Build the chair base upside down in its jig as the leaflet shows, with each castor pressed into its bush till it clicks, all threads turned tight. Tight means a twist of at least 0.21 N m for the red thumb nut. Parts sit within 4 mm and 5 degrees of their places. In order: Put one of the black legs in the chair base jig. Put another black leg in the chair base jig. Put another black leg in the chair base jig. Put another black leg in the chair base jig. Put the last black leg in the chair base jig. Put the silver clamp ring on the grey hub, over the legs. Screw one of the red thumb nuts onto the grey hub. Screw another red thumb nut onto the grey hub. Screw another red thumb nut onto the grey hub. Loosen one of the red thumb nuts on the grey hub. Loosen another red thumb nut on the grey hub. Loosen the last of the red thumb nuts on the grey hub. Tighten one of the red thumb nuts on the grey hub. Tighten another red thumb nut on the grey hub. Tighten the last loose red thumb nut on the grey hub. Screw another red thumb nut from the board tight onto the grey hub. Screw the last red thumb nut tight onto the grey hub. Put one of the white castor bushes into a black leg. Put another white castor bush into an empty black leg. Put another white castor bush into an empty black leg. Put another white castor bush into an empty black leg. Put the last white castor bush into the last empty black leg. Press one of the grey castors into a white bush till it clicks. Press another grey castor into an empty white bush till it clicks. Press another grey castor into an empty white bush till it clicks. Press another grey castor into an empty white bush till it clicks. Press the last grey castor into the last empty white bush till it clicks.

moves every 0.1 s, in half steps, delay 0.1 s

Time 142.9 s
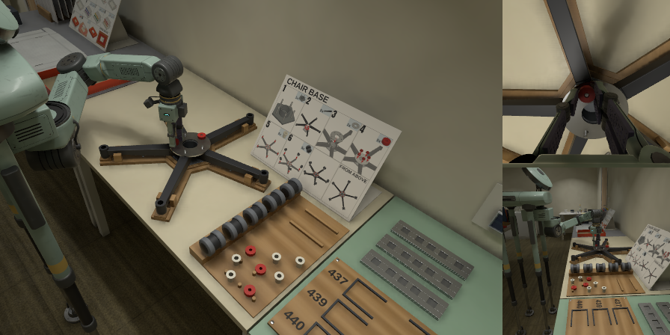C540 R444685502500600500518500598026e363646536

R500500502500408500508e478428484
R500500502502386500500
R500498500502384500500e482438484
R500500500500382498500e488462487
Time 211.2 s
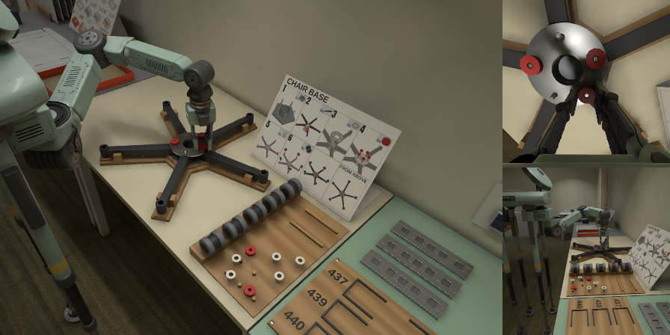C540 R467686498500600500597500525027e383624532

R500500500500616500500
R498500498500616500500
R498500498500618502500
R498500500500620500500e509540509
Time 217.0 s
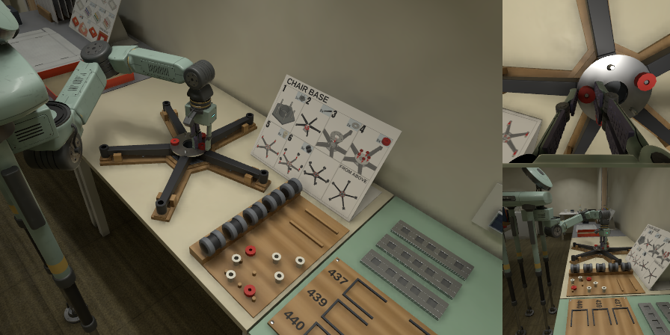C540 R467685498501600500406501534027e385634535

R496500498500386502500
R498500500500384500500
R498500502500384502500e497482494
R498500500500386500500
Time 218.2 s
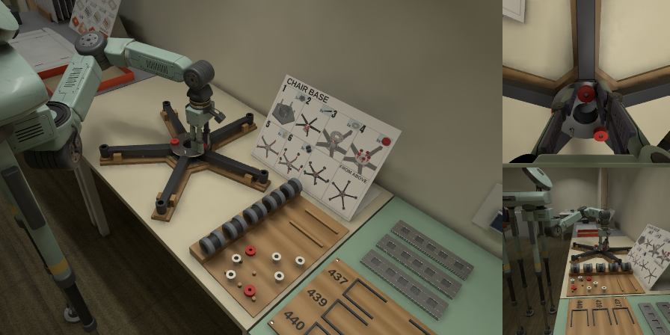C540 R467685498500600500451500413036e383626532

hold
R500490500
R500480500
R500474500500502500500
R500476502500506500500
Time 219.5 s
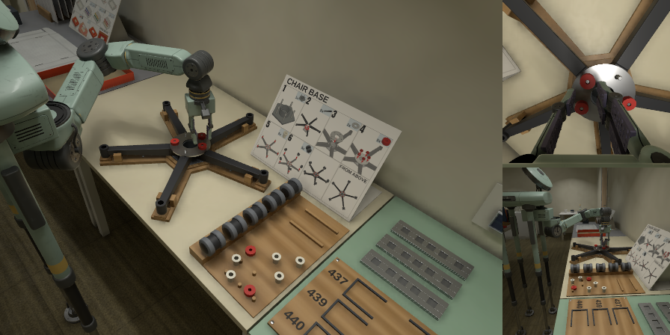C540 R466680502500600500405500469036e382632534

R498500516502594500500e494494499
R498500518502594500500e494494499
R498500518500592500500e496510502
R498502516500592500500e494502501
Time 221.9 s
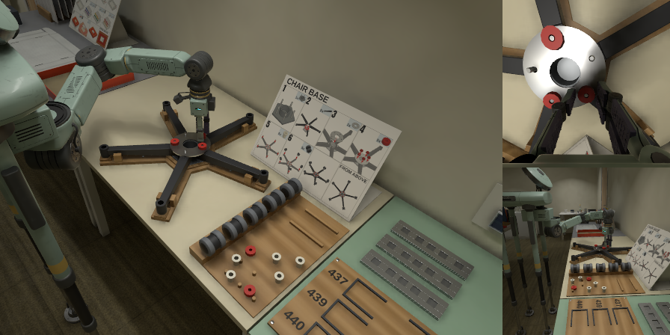C540 R465686512500600500507500600035e379639536

hold
hold
hold
hold
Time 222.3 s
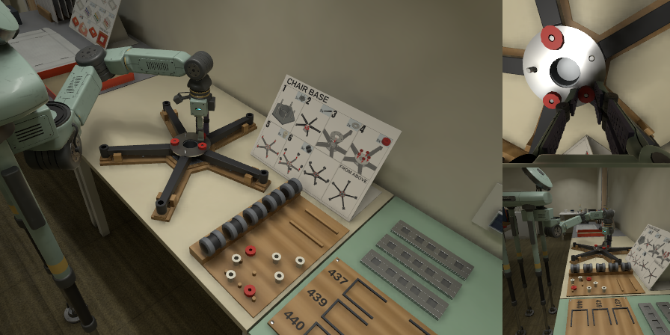C540 R465686512500600500507500600027e379639536

hold
hold
hold
hold
R500500500500484500500
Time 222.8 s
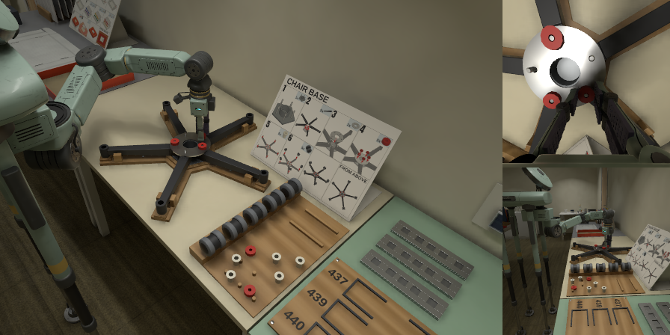C540 R465686512500600500507500600027e379639536

R500500500500464500500
R500500500500428500500
R500500502500402500500
R500500502500386500500
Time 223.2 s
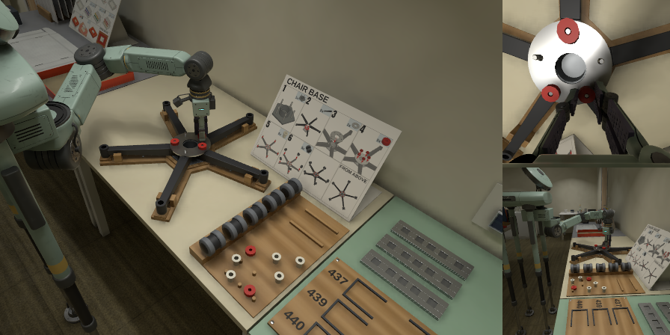C540 R465686512500600500475500597027e379637536

R498500502502380500500
R498500500500382500500
R498500500500382502500
R500500502500384502500
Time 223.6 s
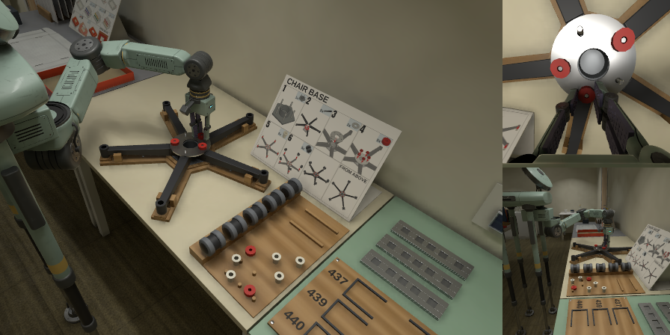C540 R465686512501600500413501549027e377631534

R498500500500382502500
R498500498500382500500e500488496
R500500500500384500500
R498500500500382500500e500510504
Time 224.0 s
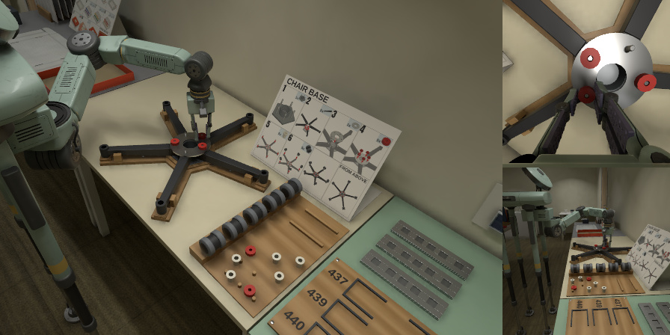C540 R465686512501600500404500471027e377626533

R500500498500380502500
R502500498500384500500e502494498
R500500500500380500500e502500500
R498500500500384500500
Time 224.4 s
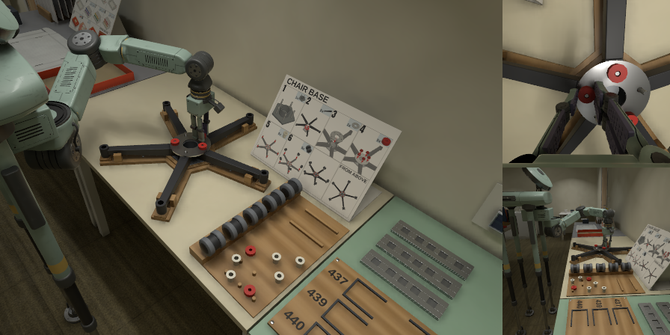C540 R465686512500600500455500411027e377625533

R500500500500380500500e500510504
R502500500500382500500
R500500500500382500500e500494498
R500500498500382500500e500500500
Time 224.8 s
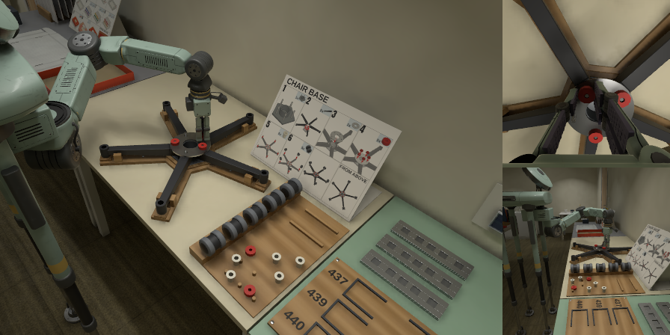C540 R465686513500600500534500406027e377626533

R500500500500384500500
R502500502500382500500e500506502
R500500500500382500500e500504502
R500500500500386500500e498496498
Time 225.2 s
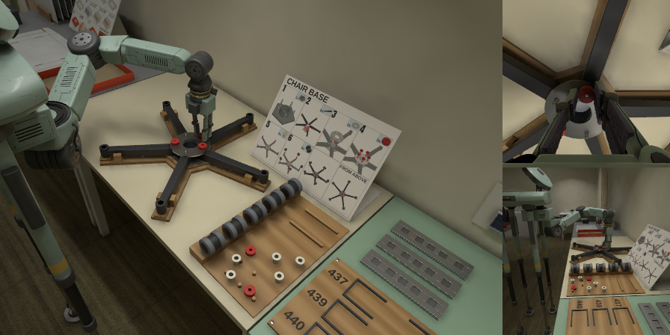C540 R465686512500600500592500460027e377626533

R500500502500384500500e498500500
R500500502500380500500e498496498
R500500500500380500500
R500498500502384500500
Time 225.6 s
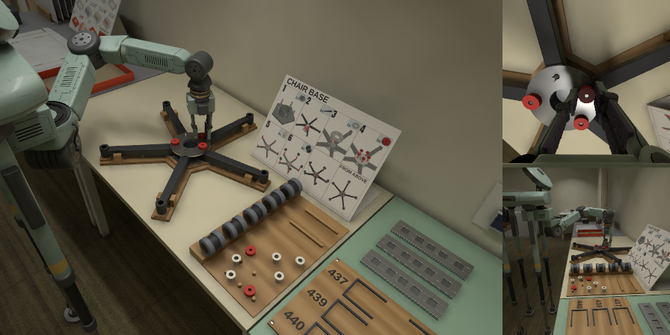C540 R465686512500600500592500538027e377626533

R498498502500390500509e498492496
R498498502500430500500e499516506
R500500500500470500500
hold
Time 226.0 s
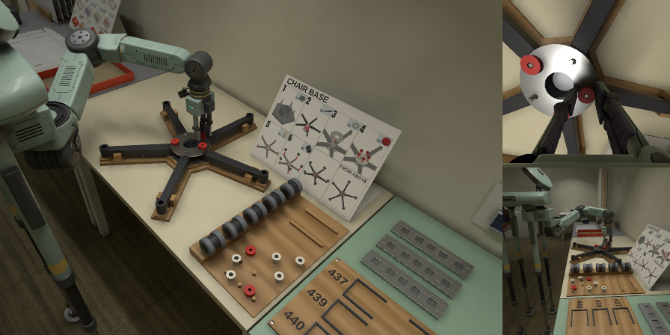C540 R465685513500600500554500584035e377624532

hold
hold
R500488500
R500478500
R500472500500502500500
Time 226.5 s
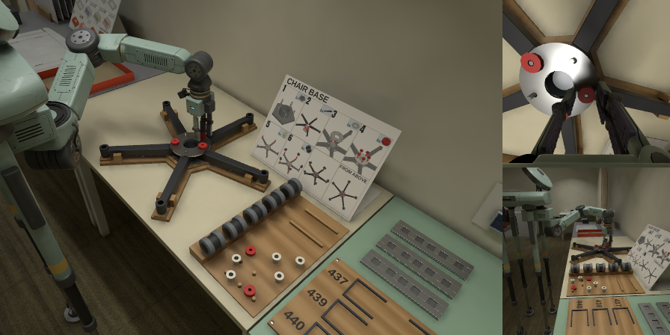C540 R465685512500600500553500585036e377623532

R498478500500508500500
R498486498500524500500
R494496497500544500500
R491502495500566500500
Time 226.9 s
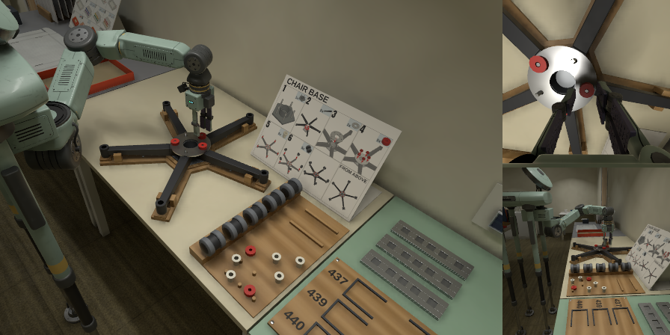C540 R465680512500600500559500581036e377622531

R489500495500582500500
R489500495500592500500e497536512
R487500495500596502500e497536512
R487502495500598502500e497538512
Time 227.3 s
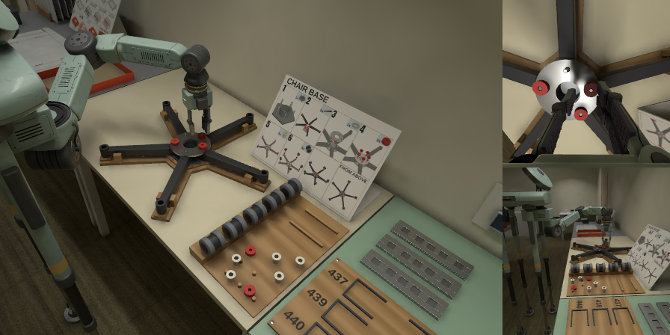C540 R463680511500600500592499538036e375627533

R487500495500596500500
R489500493500596500500
R487500493500596500500e494506501
R489500493500598500500e490496499
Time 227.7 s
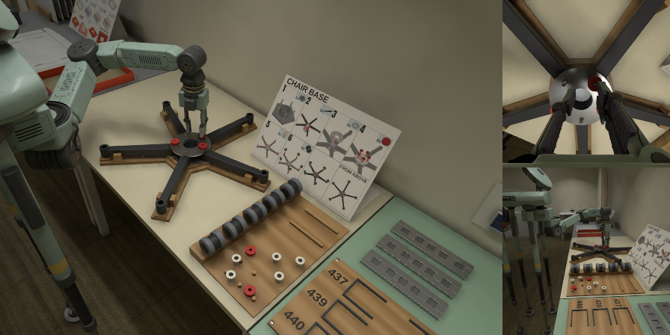C540 R460680510500600500596500471036e375634535

R487500495500598500500
R489500495500596500500e490498499
R487502495500594502500e492492497
R487500493500596502500
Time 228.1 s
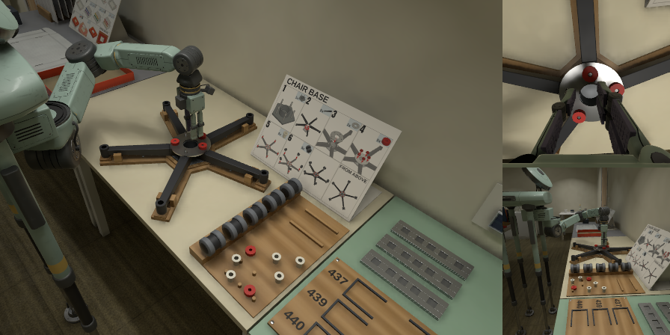C540 R458680509501600500562500422036e373635535

R487500493500596500500e490506501
R489500495500596500500e488498499
R487498495500596500500e490506501
R489500493500596500500e490498499
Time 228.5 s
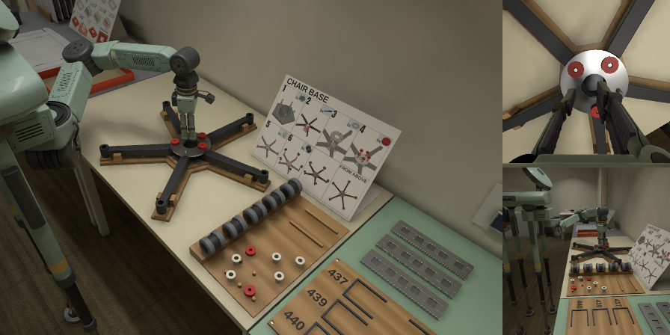C540 R455680508500600500489500401036e371634535

R487502493500598500500e488494497
R487500495500596500500e488494497
R487500495498596500500e488496497
R489500493500596500500e492506501
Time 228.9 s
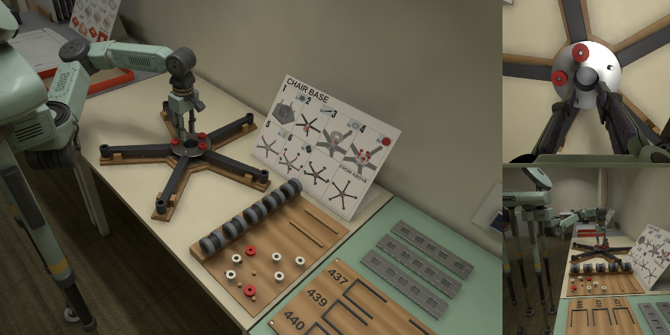C540 R453680507500600500429500430036e368634535

R487500493500596500500e492502499
R487500495500594500500e492496497
R487500495500594502500e492498499
R489500493500598500500e490494497
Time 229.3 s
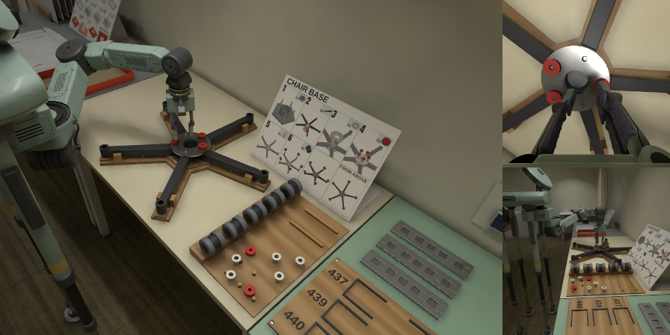C540 R451680506500600500402500482036e366634535

R489500493500598500500e494502499
R487500495500598500500e490508501
R487500495500596500500e490502499
R487500495500596500500e492504499
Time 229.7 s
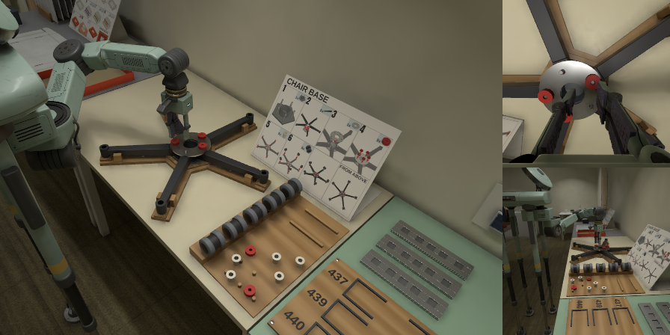C540 R448680504500600500417500556036e364635535

R487500493500596500500e491492495
R489500493500596500500e492502499
R489500495500594500500e496514502
R489500495500580500500e501528506
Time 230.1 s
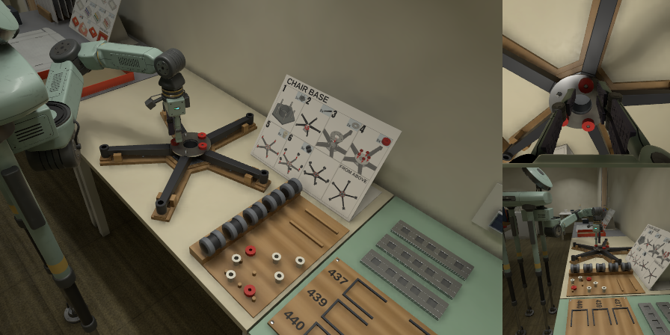C540 R445680503500600500471500596036e362634534

R492502497500562502500
R496510498500540502500
R498518498500520500500
R498524500
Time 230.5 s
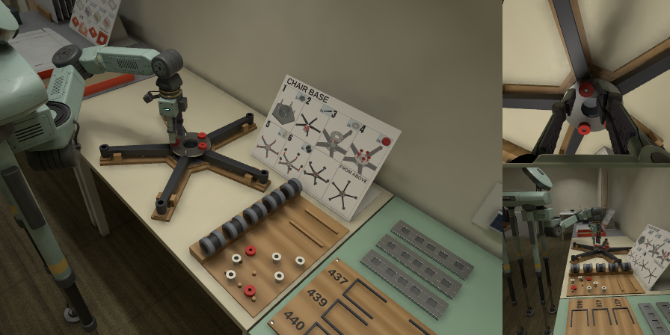C540 R444681502500600500517500599036e362639535

R498524500
R500516500
hold
hold
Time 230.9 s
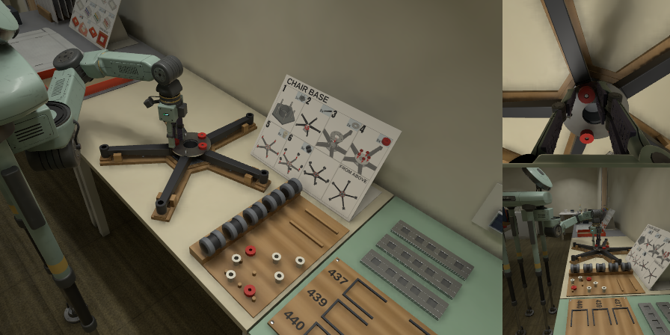C540 R444685502500600500520500598036e361642536

R500500500
R500500500500500500464
hold
hold
hold
